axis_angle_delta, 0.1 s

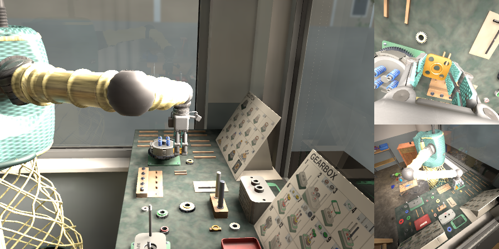R 591 -394 101, -1 0 -100, -47 -88 1, 56. Base. Camera -70 -1436 640, 52 79 -33, 84 -55 3

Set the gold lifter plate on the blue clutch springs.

position: -0.1 4.3 2.7; rotation: 0.20 0.95 0.22 0.2; gripper: 4.7
base: 0.0 0.0 0.0
